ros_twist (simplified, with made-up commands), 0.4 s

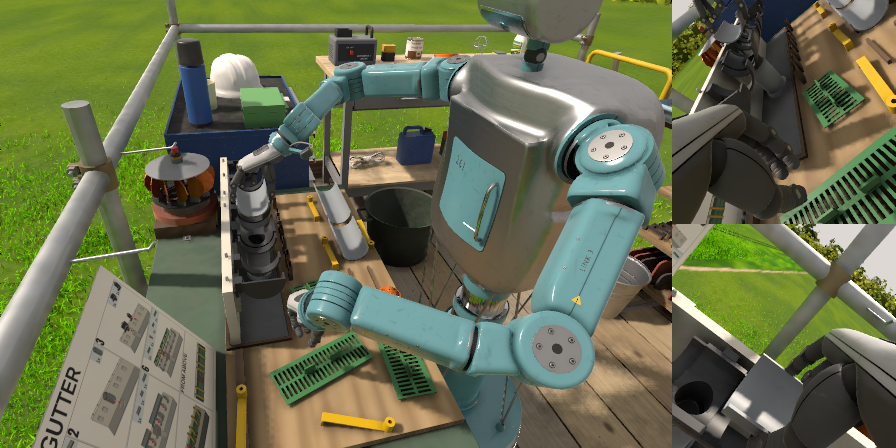R 590 -205 953, 16 12 -98, 99 -1 16, 46, tips 16 6 124, 16 88 125, 6 45 63. L 522 161 856, -1 -2 -100, -33 94 -1, 16, tips 15 -31 124, 24 -63 125, 6 -62 125. Base. Camera 615 650 1456, -23 -79 -57, -97 25 4

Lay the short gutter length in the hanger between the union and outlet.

right_twist: {linear: {x: -0.001, y: 0.002, z: -0.024}, angular: {x: 0.00, y: 0.00, z: 0.00}}
right_gripper: {position: 0.030}
right_thumb: {thumb_x: 0.000, thumb_y: 0.000, thumb_z: 0.000}
right_index: {index_x: 0.000, index_y: 0.000, index_z: 0.000}
right_middle: {middle_x: 0.000, middle_y: 0.000, middle_z: 0.000}
left_twist: {linear: {x: 0.000, y: 0.000, z: 0.000}, angular: {x: 0.00, y: 0.00, z: 0.00}}
left_gripper: {position: 0.016}
left_thumb: {thumb_x: 0.000, thumb_y: 0.000, thumb_z: 0.000}
left_index: {index_x: 0.000, index_y: 0.000, index_z: 0.000}
left_middle: {middle_x: 0.000, middle_y: 0.000, middle_z: 0.000}
cmd_vel: {linear: {x: 0.000, y: 0.000}, angular: {z: 0.000}}
